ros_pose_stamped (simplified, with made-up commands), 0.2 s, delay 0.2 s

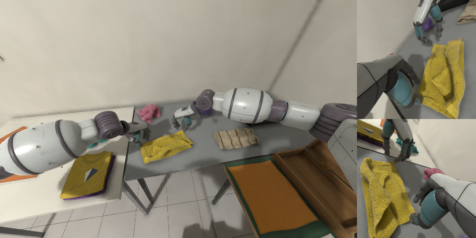R 720 -124 877, 0 0 -100, 55 83 0, 31, tips 22 32 153, 30 83 155, 6 84 154. L 656 108 876, 0 0 -100, -84 55 0, 30, tips 21 -33 153, 30 -83 154, 5 -83 155. Base. Head -10 42. Camera 212 -15 1416, 73 -13 -67, -17 -98 0
right_pose: {position: {x: 0.7201, y: -0.1240, z: 0.8766}, orientation: {x: -0.287, y: -0.958, z: -0.001, w: 0.001}}
right_gripper: {position: 0.0309}
right_thumb: {thumb_x: 0.0215, thumb_y: 0.0321, thumb_z: 0.1528}
right_index: {index_x: 0.0296, index_y: 0.0833, index_z: 0.1545}
right_middle: {middle_x: 0.0057, middle_y: 0.0835, middle_z: 0.1542}
left_pose: {position: {x: 0.6563, y: 0.1080, z: 0.8761}, orientation: {x: -0.475, y: 0.880, z: 0.001, w: 0.002}}
left_gripper: {position: 0.0298}
left_thumb: {thumb_x: 0.0212, thumb_y: -0.0329, thumb_z: 0.1534}
left_index: {index_x: 0.0298, index_y: -0.0830, index_z: 0.1543}
left_middle: {middle_x: 0.0055, middle_y: -0.0833, middle_z: 0.1545}
base: {forward: 0.0000, left: 0.0000, turn_left: 0.000}
head: {pan: -0.175, tilt: 0.734}

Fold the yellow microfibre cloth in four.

right_pose: {position: {x: 0.7237, y: -0.1283, z: 0.8628}, orientation: {x: -0.281, y: -0.960, z: -0.001, w: 0.000}}
right_gripper: {position: 0.0307}
right_thumb: {thumb_x: 0.0211, thumb_y: 0.0314, thumb_z: 0.1532}
right_index: {index_x: 0.0297, index_y: 0.0840, index_z: 0.1543}
right_middle: {middle_x: 0.0057, middle_y: 0.0841, middle_z: 0.1543}
left_pose: {position: {x: 0.6619, y: 0.1132, z: 0.8627}, orientation: {x: -0.479, y: 0.878, z: 0.000, w: 0.002}}
left_gripper: {position: 0.0301}
left_thumb: {thumb_x: 0.0215, thumb_y: -0.0327, thumb_z: 0.1535}
left_index: {index_x: 0.0298, index_y: -0.0829, index_z: 0.1547}
left_middle: {middle_x: 0.0055, middle_y: -0.0835, middle_z: 0.1548}
head: {pan: -0.176, tilt: 0.735}
